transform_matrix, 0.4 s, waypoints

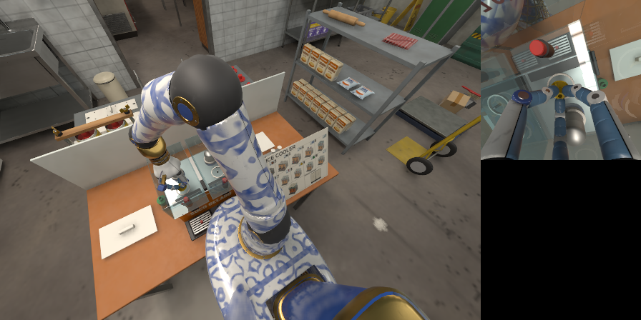R 361 184 274, -19 -3 -98, 75 64 -17, 9, tips 0 -12 145, 10 5 146, -13 6 145. Base. Camera 1 117 879, 47 -27 -84, -49 -87 0
matrix: -0.637 0.748 -0.190 0.361 0.765 0.643 -0.034 0.184 0.097 -0.167 -0.981 0.274; gripper: 0.009; thumb: 0.000 -0.012 0.145; index: 0.010 0.005 0.146; middle: -0.013 0.006 0.145
base: 0.000 0.000 0.000

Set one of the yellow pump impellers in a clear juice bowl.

matrix: -0.643 0.763 -0.068 0.358 0.765 0.643 -0.030 0.184 0.020 -0.071 -0.997 0.272; gripper: 0.000; thumb: 0.000 -0.008 0.144; index: 0.008 0.005 0.145; middle: -0.008 0.001 0.142
base: 0.000 0.001 0.000
